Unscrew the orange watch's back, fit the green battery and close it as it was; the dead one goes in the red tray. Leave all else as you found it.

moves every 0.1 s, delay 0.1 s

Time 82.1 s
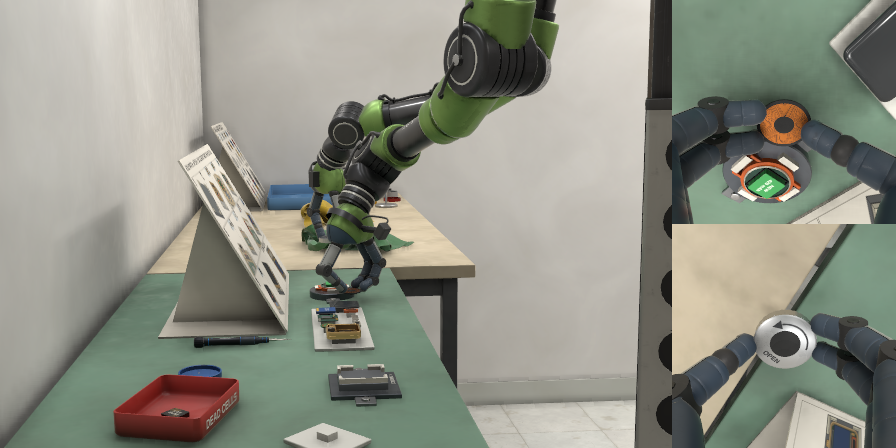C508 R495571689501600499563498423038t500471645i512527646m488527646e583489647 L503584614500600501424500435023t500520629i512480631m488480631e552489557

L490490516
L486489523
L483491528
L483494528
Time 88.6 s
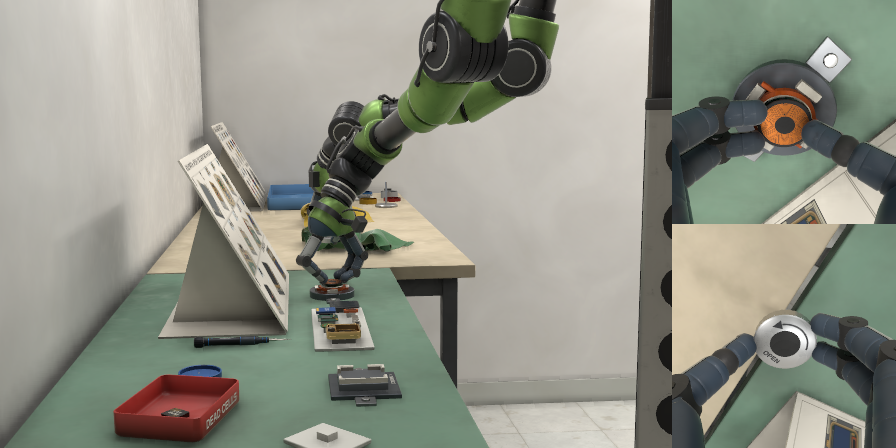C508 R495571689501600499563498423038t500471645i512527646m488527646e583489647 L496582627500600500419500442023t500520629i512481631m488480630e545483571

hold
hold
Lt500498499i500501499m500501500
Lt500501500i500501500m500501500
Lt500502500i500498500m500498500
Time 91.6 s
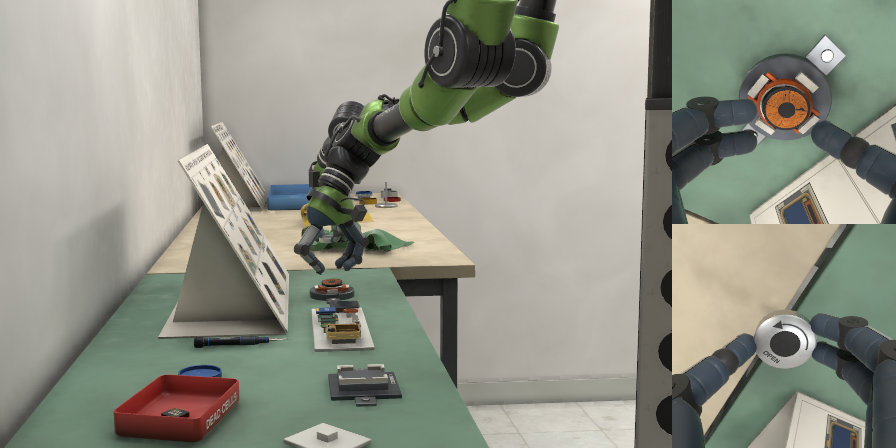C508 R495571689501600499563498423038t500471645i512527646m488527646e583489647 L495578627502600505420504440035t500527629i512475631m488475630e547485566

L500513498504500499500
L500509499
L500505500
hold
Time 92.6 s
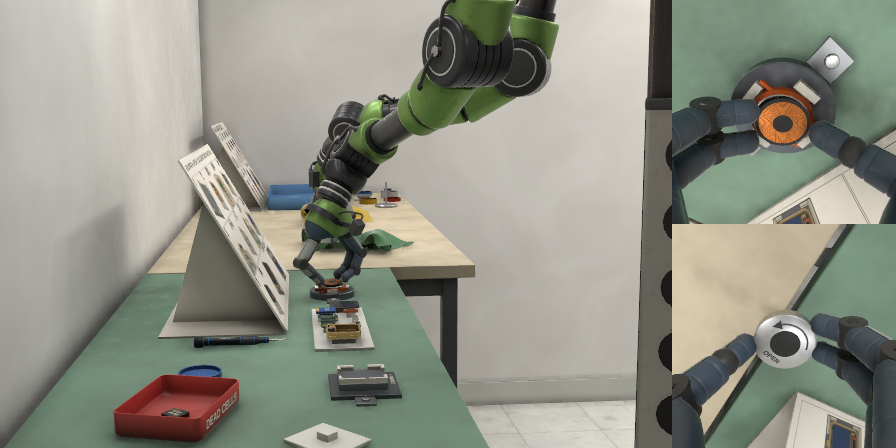C508 R495571689501600499563498423038t500471645i512527646m488527646e583489647 L495582627503600509420508440030t500524629i512477631m488477630e546485566

Lt500496500i500505500m500504500
Lt500496500i500500499m500500501
Lt500500501i500501500
Lt500498499i500502499m500502499
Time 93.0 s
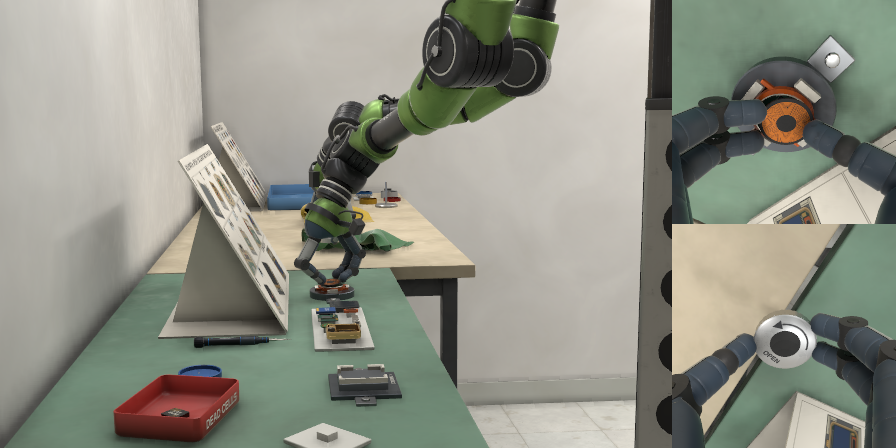C508 R495571689501600499563498423038t500471645i512527646m488527646e583489647 L495582627503600509420508441024t500521629i512480631m488480631e546485566

Lt500498499i500504499
hold
Lt500497499i500505499m500503499
hold
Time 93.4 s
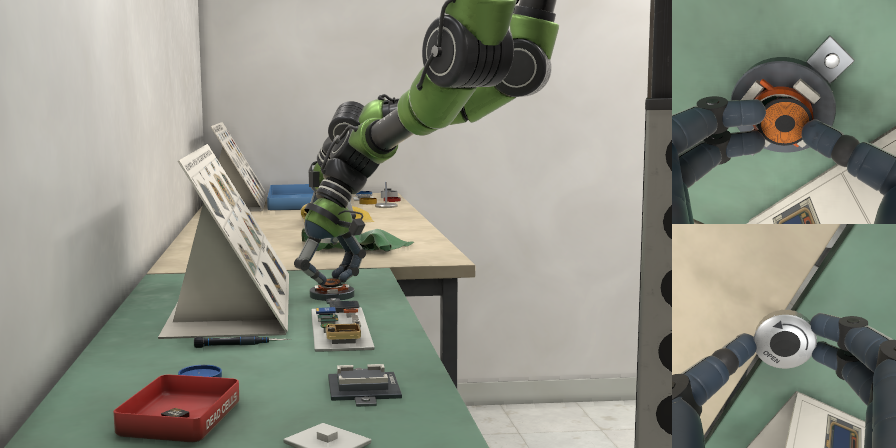C508 R495571689501600499563498423038t500471645i512527646m488527646e583489647 L495582627503600509420508441023t500520629i512480631m488480631e546485566

hold
hold
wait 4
L501498499499500500500
L501497499497500501500
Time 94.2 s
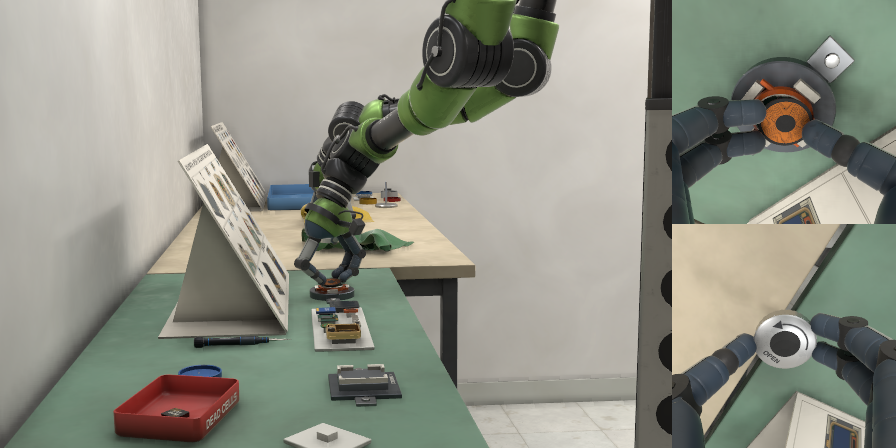C508 R495571689501600499563498423038t500471645i512527646m488527646e583489647 L495582627503600509420508440023t500521629i512480631m488481631e546485566

L501496500494500502500
L500496500493500502500
L500497500494500502500
L501498499496500501500
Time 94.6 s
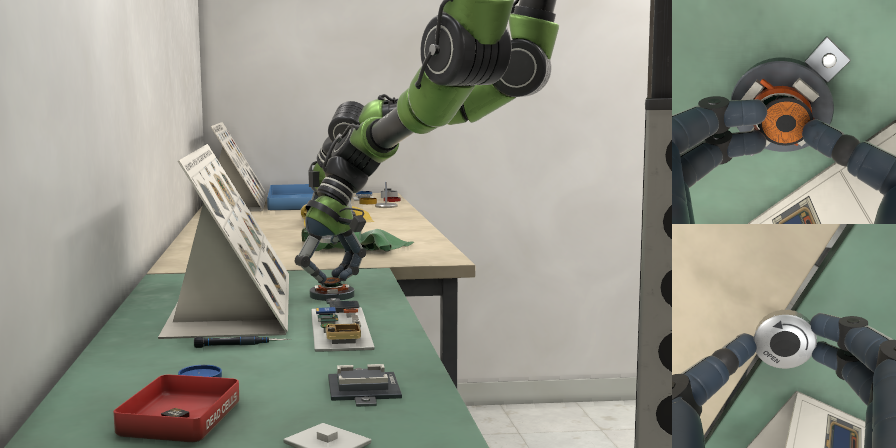C508 R495571689501600499563498423038t500471645i512527646m488527646e583489647 L495581627501600504420503440023t500521630i512481631m488481631e545484569

hold
L501499499
hold
hold
hold
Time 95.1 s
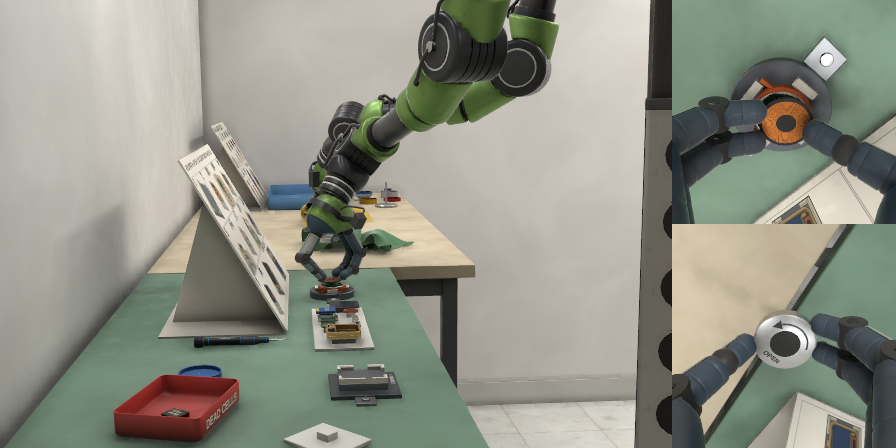C508 R495571689501600499563498423038t500471645i512527646m488527646e583489647 L495581627500600500420500440023t500521630i512481631m488481631e545483571

L501500500
L501500501
L502501501t500496498i500503499m500501500
L502501501
L502501501
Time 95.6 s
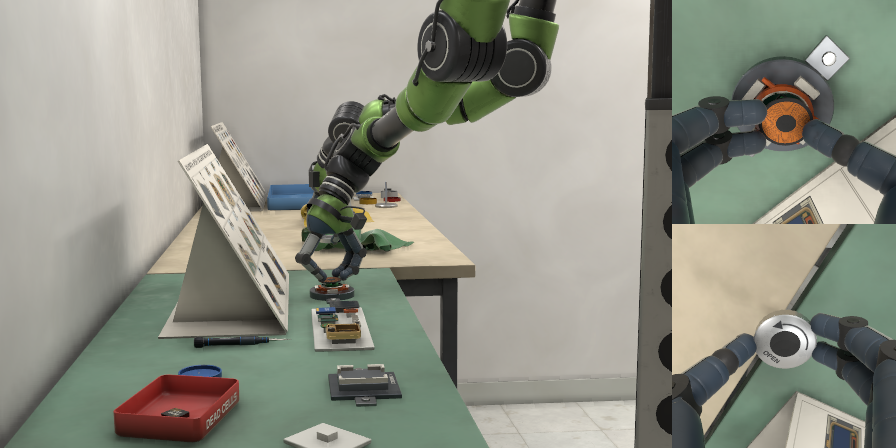C508 R495571689501600499563498423038t500471645i512527646m488527646e583489647 L495581627500600500420500440023t500521630i512481631m488481631e545483571

hold
L501500500
hold
hold
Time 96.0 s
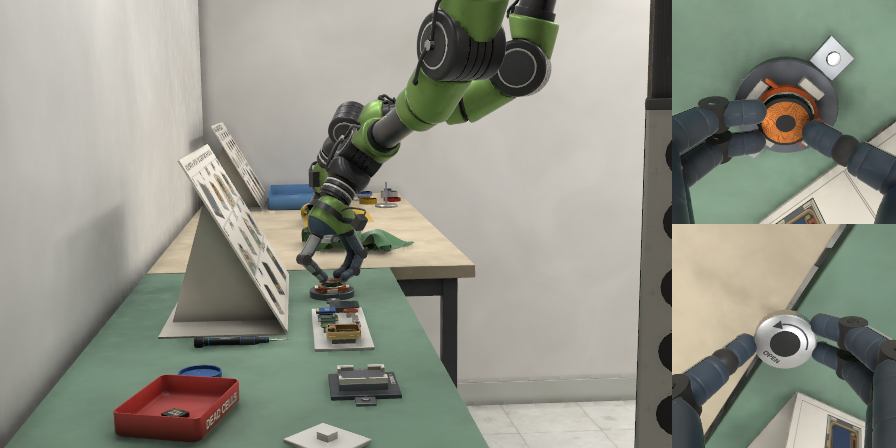C508 R495571689501600499563498423038t500471645i512527646m488527646e583489647 L496582628500600500420500440023t500521629i512480631m488481631e544483572

hold
L500500499
hold
L500501499
hold
L501502499
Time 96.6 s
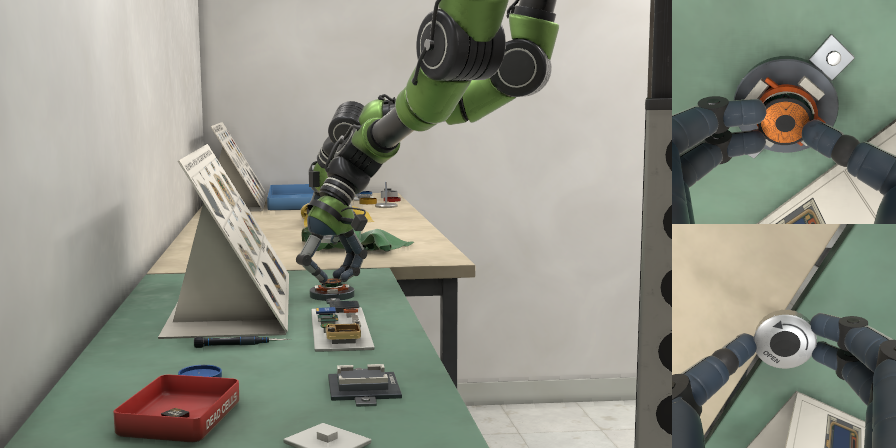C508 R495571689501600499563498423038t500471645i512527646m488527646e583489647 L495582628500600500420500440023t500520629i512480631m488481631e544482572

hold
hold
hold
L501501498500501500500
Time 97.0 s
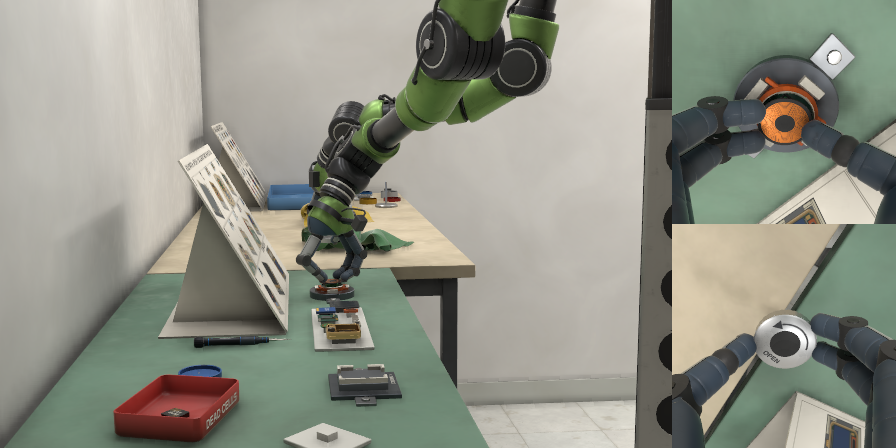C508 R495571689501600499563498423038t500471645i512527646m488527646e583489647 L495582628500600500420500440023t500520629i512480631m488480631e544482573

L501501498500503500500t500497499i500504498m500503498
L501501498500505500500
L501501498500507500500
L501501498500508500500
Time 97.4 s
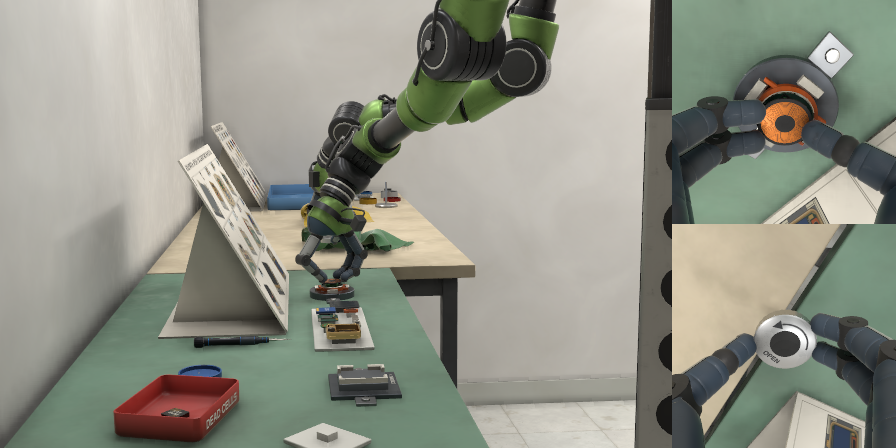C508 R495571689501600499563498423038t500471645i512527646m488527646e583489647 L495582628500600500418500443023t500520629i512480631m488481631e544483572

L501500498500509500500
L501500498500509500500
L501499498500509500500
L501499499501508500500
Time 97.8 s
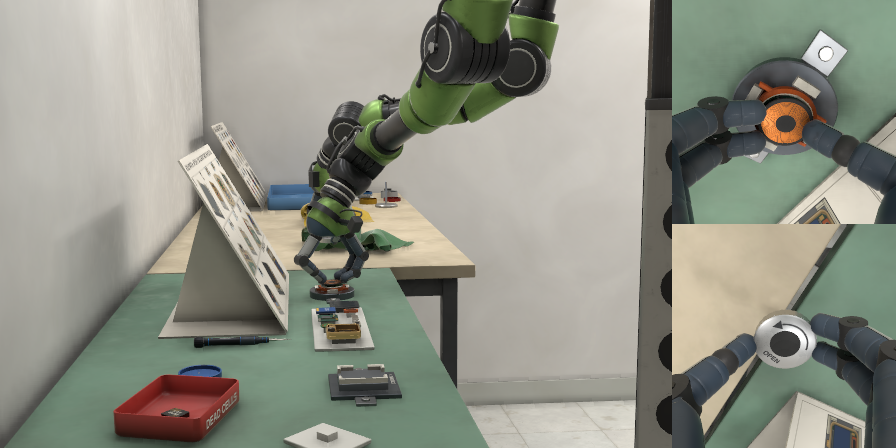C508 R495571689501600499563498423038t500471645i512527646m488527646e583489647 L495583628500600500412500452023t500521629i512480631m488481630e546484570

L501499499501506500500
hold
hold
hold
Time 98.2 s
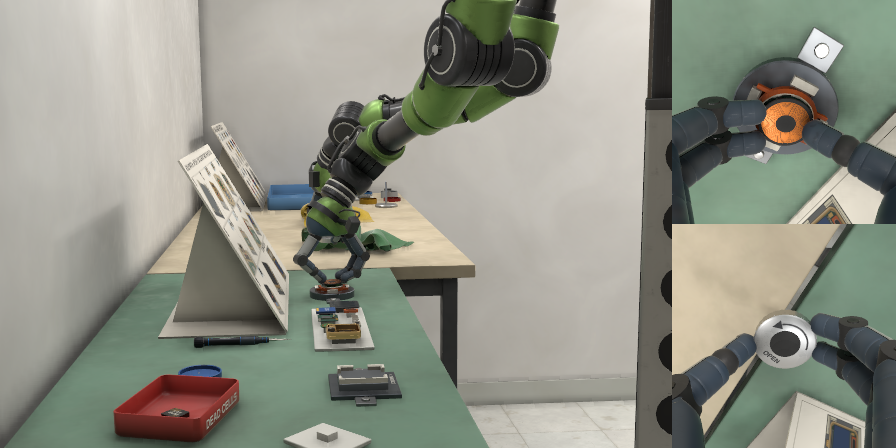C508 R495571689501600499563498423038t500471645i512527646m488527646e583489647 L495582628500600500409500458023t500521629i512480631m488481630e547485568

Lt500497499i500502500m500501500
Lt500499500i500501500
L501499499500499500500t500501500i500499500m500499500
L501499499500498500500t500503500i500498500m500498500
L501496500t500504500i500496500m500496500
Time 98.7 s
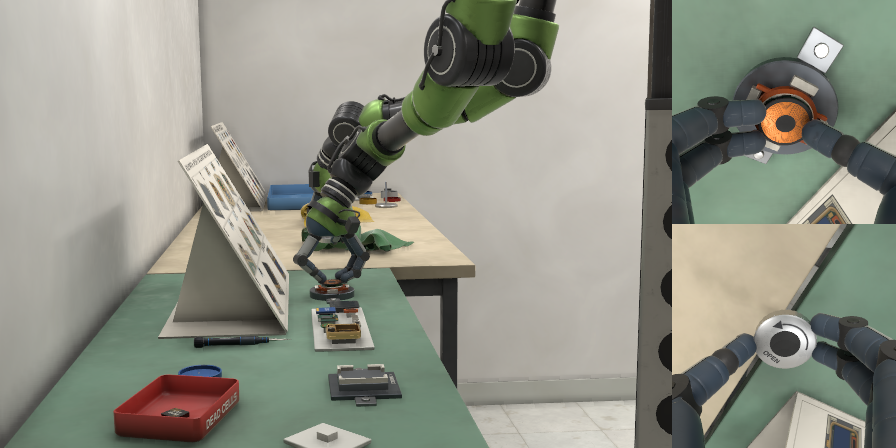C508 R495571689501600499563498423038t500471645i512527646m488527646e583489647 L495582628500600500409500458023t500521629i512480631m488481631e547485568

L501493500500498500500t500505500i500495500m500495500
L500488499m500495500
L500485499
L500484499
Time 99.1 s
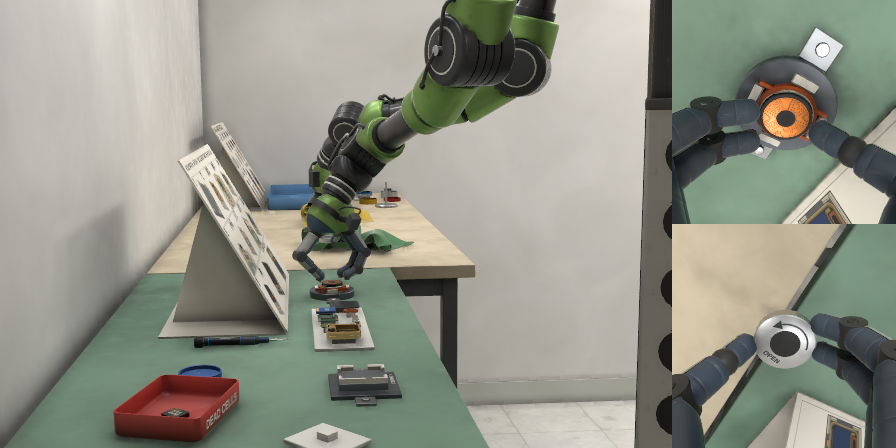C508 R495571689501600499563498423038t500471645i512527646m488527646e583489647 L496581628500600500410500456032t500526629i512476631m488476631e547485567

L501487499
hold
L501496499
hold
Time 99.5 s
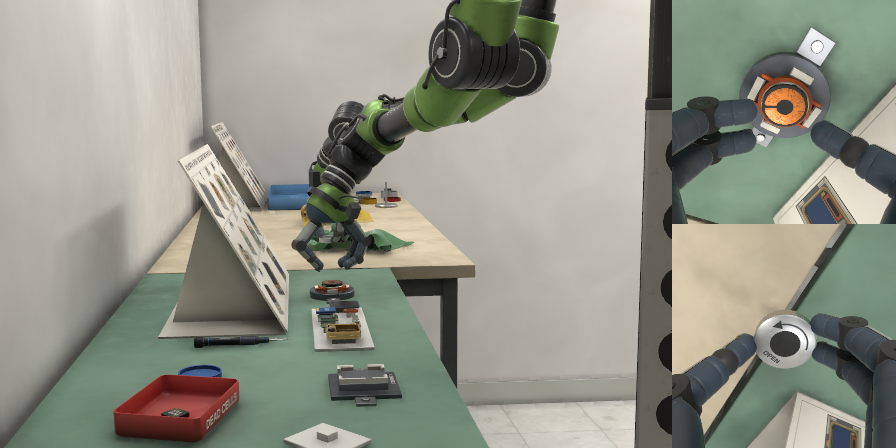C508 R495571689501600499563498423038t500471645i512527646m488527646e583489647 L496576628500600500410500455035t500526629i512475631m488474631e548486565

hold
hold
R501499494 L503497494500501500500
R501500487500499500500 L507495487500503500500
R501501474500498500500 L514492474500507500500
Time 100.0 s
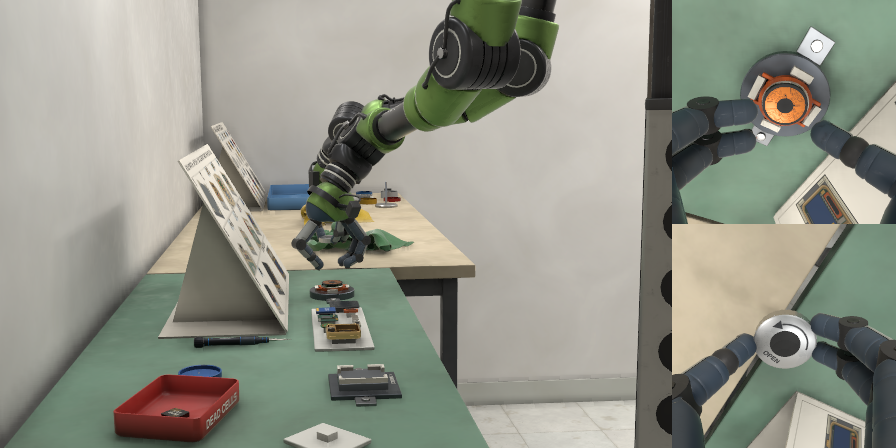C508 R495571689501600499563498423038t500471645i512527646m488527646e583489647 L496576627500600500410500456035t500526629i512475631m488474631e548486565

R502502462500497500500 L522490461500510500500
R502502448500496500500 L528489448500513500500
R502503439500495500500 L533488440500515500500
R502503433500495500500 L535487435500517500500
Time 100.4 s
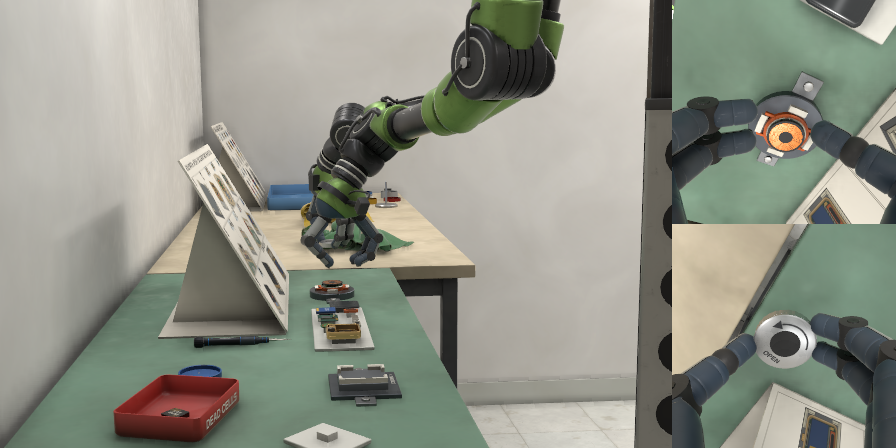C508 R495572678501600499566498425038t500471645i512527646m488527646e586490644 L501573617500600500406500465035t500526629i512475631m488474631e556490550

R502504431500495500500 L536486435500517500500
R502504431499494500500 L533486439500516500500
R502504432499494500500 L529488447500514500500
R502505435499494500500 L522491460500510500500
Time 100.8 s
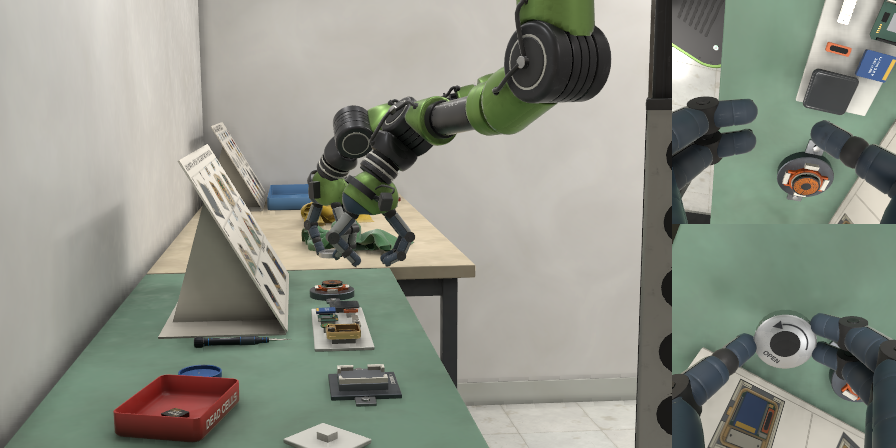C508 R495573655501600500570499429038t500471645i512527646m488527646e589490641 L513568595501600500401501484035t500526629i512475631m488474631e569490524

R501506439499495501500 L516494473500507500500
R501507450499496500500 L509496485
R501506462499497500500
R501506476
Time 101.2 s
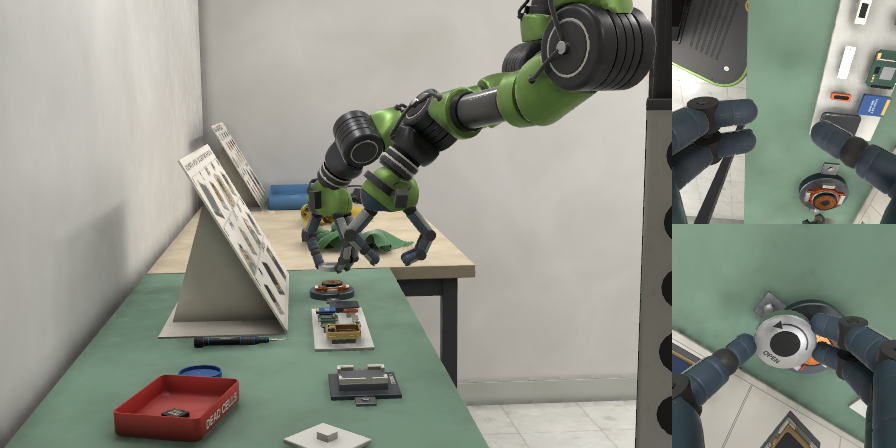C508 R495575634501600500575499433038t500471645i512527646m488527646e588490638 L519566584501600500400501493035t500526629i512475631m488474631e576487512

R501504487
R502503495
hold
hold
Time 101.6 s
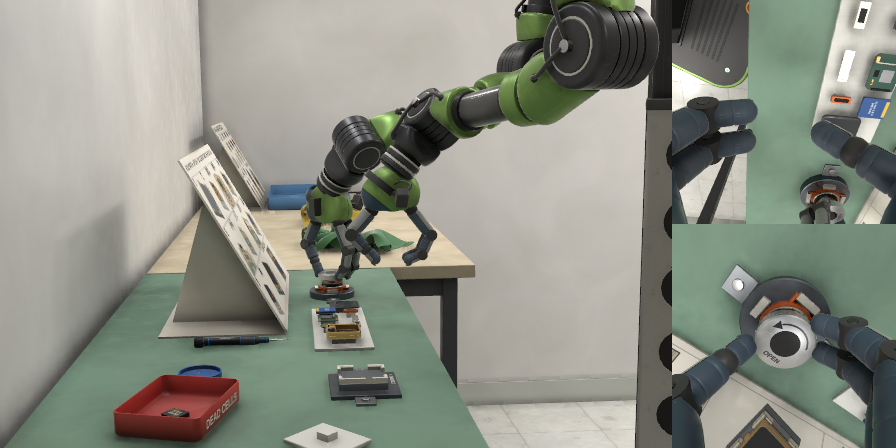C508 R495577628501600499575498434038t500471645i512527646m488527646e586490637 L519566583501600500400501494035t500526629i512475631m488474631e577487512

hold
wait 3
R501499501 L502500501
hold
hold
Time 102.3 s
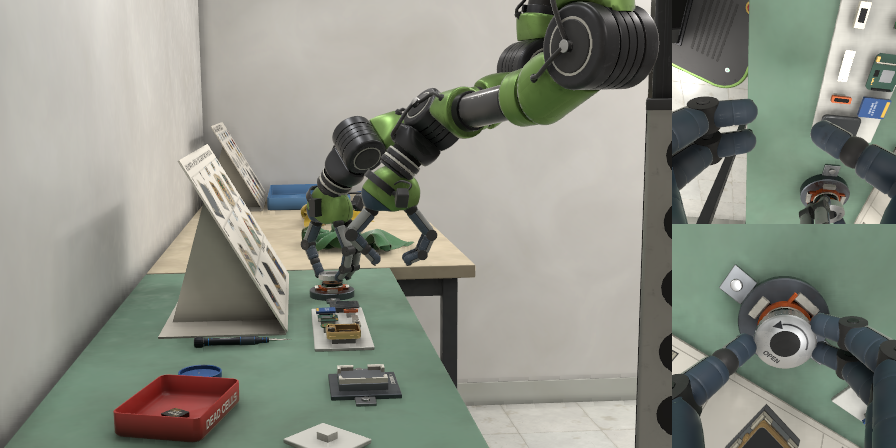C508 R495577628501600499575498434038t500471645i512527646m488527646e586490637 L519566583501600500400501494035t500526629i512475631m488474631e577487512

hold
R501501500
R501502500
R502504500
R502505500
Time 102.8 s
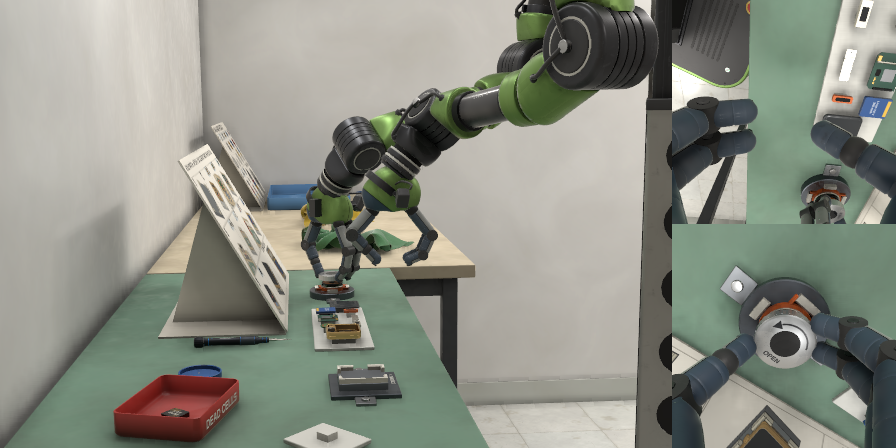C508 R495577628501600499575498434038t500471645i512527646m488527646e586490637 L519566583501600500400501494035t500526629i512475631m488474631e577487512

R502505500
R501505500
hold
R501502500
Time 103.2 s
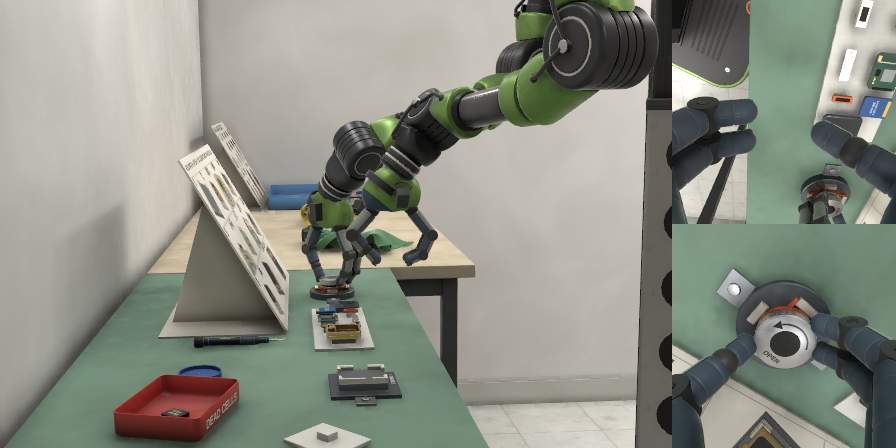C508 R495579628501600499575498434038t500471645i512527646m488527646e585490637 L519566583501600500400501494035t500526629i512475631m488474631e577487512

hold
hold
hold
Rt500506498i500495499m500495499
Rt500502500i500498500m500498500
